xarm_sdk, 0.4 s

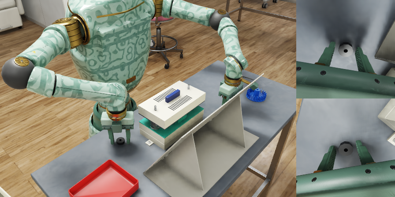R 402 -280 814, 1 0 -100, 71 70 1, 48. L 581 171 813, 0 0 -100, -1 -100 0, 48. Base. Camera 1017 -725 1536, -59 57 -58, 71 70 -3
right.set_servo_cartesian([401.7, -280.3, 813.7, 179.7, 0.2, 134.7])
right.set_gripper_position(372)
left.set_servo_cartesian([580.7, 170.6, 813.2, 179.9, -0.1, -0.6])
left.set_gripper_position(372)
base.move(0.0, 0.0, 0.0)

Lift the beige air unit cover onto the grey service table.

right.set_servo_cartesian([401.7, -280.3, 813.9, 179.7, 0.2, 134.7])
left.set_servo_cartesian([579.6, 169.5, 833.1, 179.9, -0.1, -4.0])
